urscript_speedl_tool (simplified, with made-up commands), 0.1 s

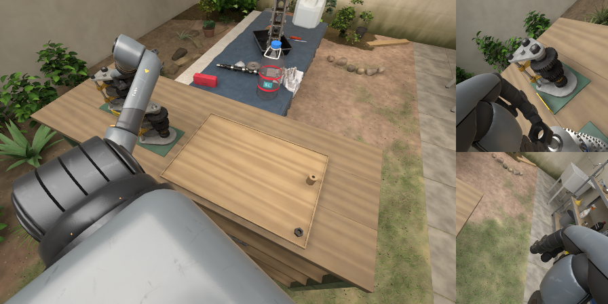R 576 390 -14, 0 100 0, 68 0 73, 96, tips 17 -13 122, 29 106 123, 6 107 125, -18 107 121. L -364 482 641, -1 100 0, 82 1 -57, 10, tips 16 -27 124, 25 -62 125, 6 -45 64, -14 -43 57. Base. Head 43 54. Camera 721, 0 81 59, 100 0 0

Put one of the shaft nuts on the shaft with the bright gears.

right: speedl(in_tool([0.000, 0.000, 0.000, 0.00, 0.00, 0.00]), a=5)
right: rq_move(0)
right: set_thumb([0.000, 0.000, 0.000])
right: set_index([0.000, 0.000, 0.000])
right: set_middle([0.000, 0.000, 0.000])
right: set_ring([0.000, 0.000, 0.000])
left: speedl(in_tool([0.000, 0.000, 0.000, 0.00, 0.00, 0.00]), a=5)
left: rq_move(255)
left: set_thumb([0.000, 0.000, 0.000])
left: set_index([0.000, 0.000, 0.000])
left: set_middle([0.000, 0.000, 0.000])
left: set_ring([0.000, 0.000, 0.000])
set_base([0.000, 0.000, 0.00])
set_head([0.00, 0.00])
